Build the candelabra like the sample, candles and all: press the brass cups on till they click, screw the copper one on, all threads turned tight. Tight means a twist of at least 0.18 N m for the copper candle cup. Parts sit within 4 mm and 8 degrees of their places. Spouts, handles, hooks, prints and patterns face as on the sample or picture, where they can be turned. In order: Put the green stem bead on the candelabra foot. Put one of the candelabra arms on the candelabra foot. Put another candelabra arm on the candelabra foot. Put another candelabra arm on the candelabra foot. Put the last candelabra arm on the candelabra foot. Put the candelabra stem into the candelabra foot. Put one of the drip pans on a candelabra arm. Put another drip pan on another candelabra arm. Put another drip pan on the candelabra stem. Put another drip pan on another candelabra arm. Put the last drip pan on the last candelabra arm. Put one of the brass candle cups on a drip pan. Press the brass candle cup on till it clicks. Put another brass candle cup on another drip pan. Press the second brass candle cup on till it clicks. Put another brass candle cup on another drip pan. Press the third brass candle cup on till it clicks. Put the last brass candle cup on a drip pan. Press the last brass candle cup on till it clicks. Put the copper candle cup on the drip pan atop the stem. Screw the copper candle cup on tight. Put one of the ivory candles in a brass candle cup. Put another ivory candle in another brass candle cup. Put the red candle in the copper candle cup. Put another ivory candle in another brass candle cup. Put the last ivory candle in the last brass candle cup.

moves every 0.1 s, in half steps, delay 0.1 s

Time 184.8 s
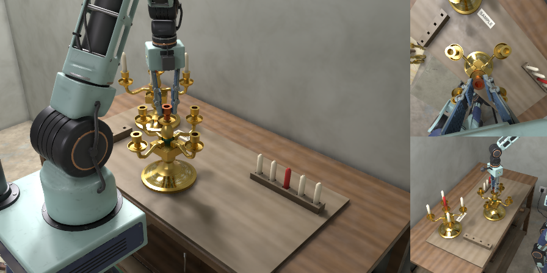C531 R475634528500600500599500516028e468516454

R501504498499602502500
R501504498500602500500
R501504498498602499500
R501504498500602500500
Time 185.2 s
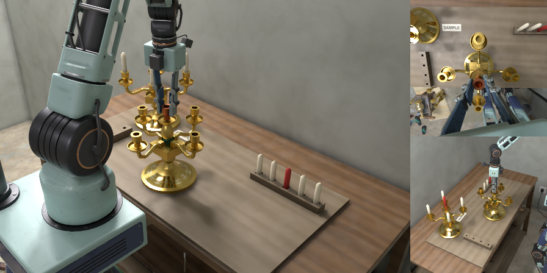C531 R475634528500600500582500443028e463516456

R501504498500602500500
R500504500500602500500
R500504500500602500500
R500504500500602500500
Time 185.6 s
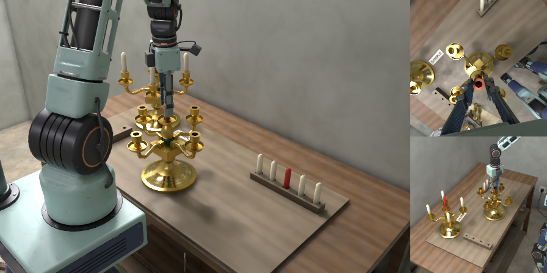C531 R475634528500600500520500402028e459515457

R500504500500602500500
R500504500500602500500
R500504500500604500500
R500504500500602500500
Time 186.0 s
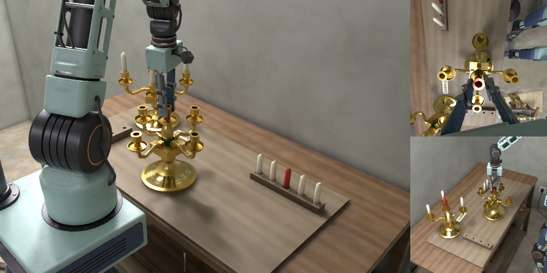C531 R475634527500600500447500415028e454515458

R500504500500602500500
R500502500500594500500
R500502500500560500500
R502502501500522500500
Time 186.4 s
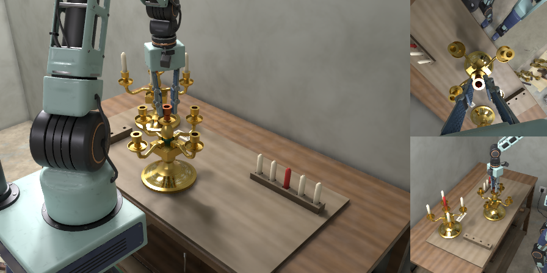C531 R475634527500600500405500470028e450515459

hold
hold
R502504501500500500512
hold
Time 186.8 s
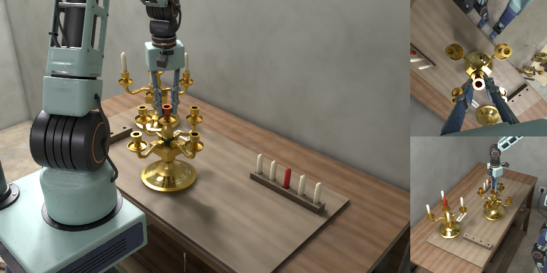C531 R475634527500600500404500474028e450515459

hold
R500500500
hold
hold
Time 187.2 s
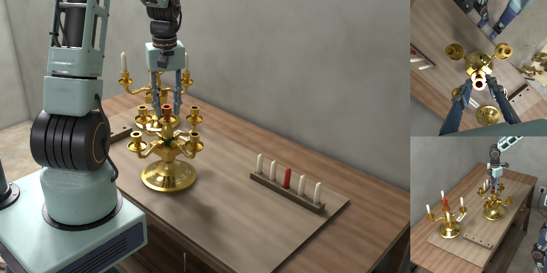C531 R475634528500600500403500474040e450515460

R500500500500476500500
R500500500500434500500e519500496
R500500500500406500500
R500500500500396500500
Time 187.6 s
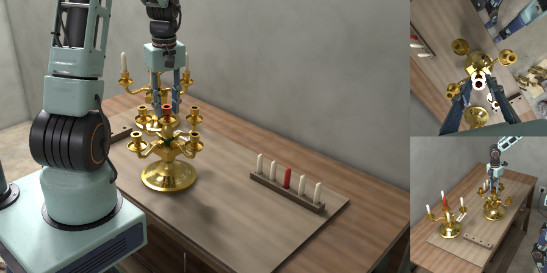C531 R475634528500600500416500445040e452515459

R498500499499396502500
R500500500499398502500
R500500500500396500500
R500500500500396500500
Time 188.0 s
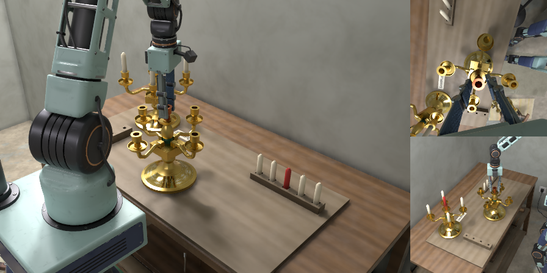C531 R475634527500600499479499402040e456515458

R500500500500396500500
R500502500500396500500
R500500500500396500500
R500500500499398502500
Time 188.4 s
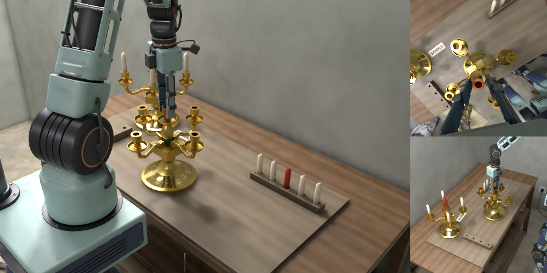C531 R475635527500600500554500416040e460515457

R500500500499398502500
R500500500500394500500
R500500500502394501500
R500500500500398500500
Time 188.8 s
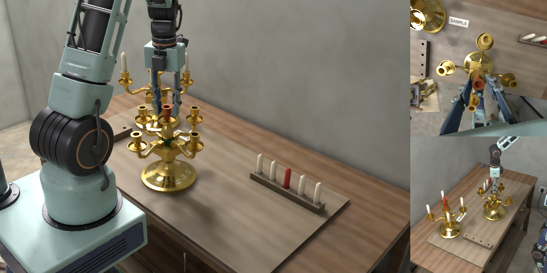C531 R475634527500600500598500478040e464516456

R500500500500398500500
R499500502500396500500e532508493
R500500500500396500500
R500500500500398500500
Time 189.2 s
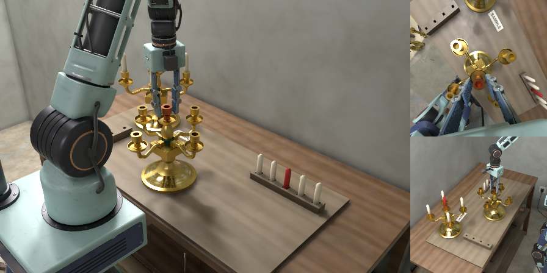C531 R475634527500600500585500552040e470517454

R497500500500394500500
R500500500500396500500
R500502500500396500500
R500500500500398500500
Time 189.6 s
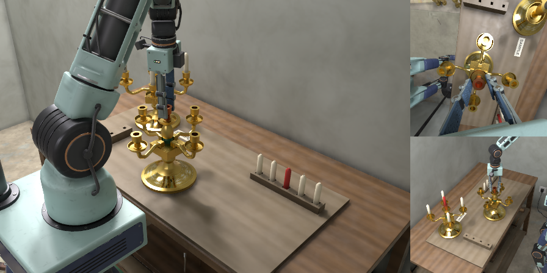C531 R475634527500600500523500597040e476519453

R500500500500396500500
R500500500500396500500
R500500500500398500500
R500500500500396500500
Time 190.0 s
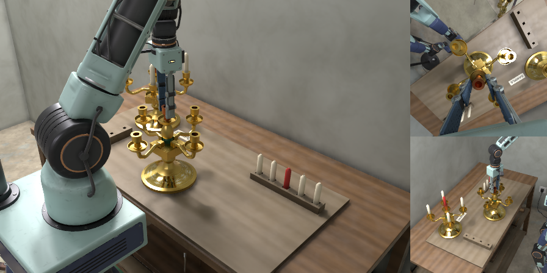C531 R475634527500600500449500586040e483522452

R500500500500418500500
R500500500500462500500
R499500502500490500500
hold
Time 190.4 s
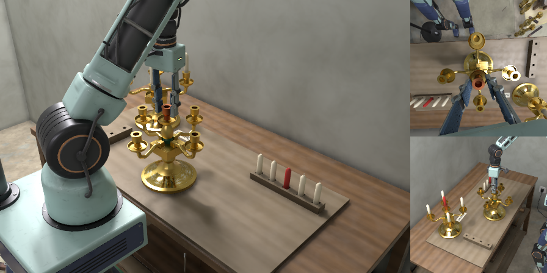C531 R475634527500600500415500553040e488525451

hold
R500500500502502501479
R500500500
R500500500500500500500
